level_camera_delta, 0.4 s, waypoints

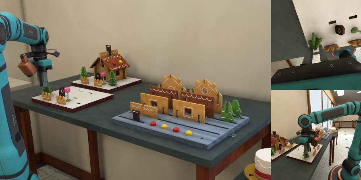R -455 399 1616, 0 100 0, 76 0 -64, 22. Camera 474, -1 27 96, 100 4 0

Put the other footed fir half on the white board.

R513449493500500500500
